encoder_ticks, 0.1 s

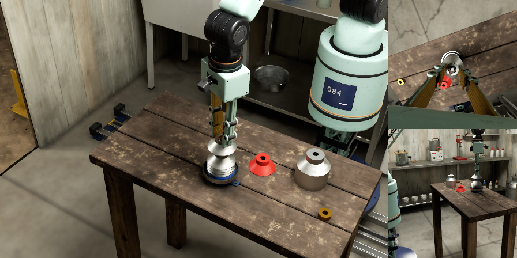R joints 11 36 101 0 43 16, 790 -144 175, 0 0 -100, -45 -90 0, 42. Torso joints 157. Camera 1777 396 1124, -65 -42 -64, -54 84 0
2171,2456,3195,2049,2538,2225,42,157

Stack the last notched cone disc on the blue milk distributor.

2171,2468,3202,2049,2521,2226,33,157
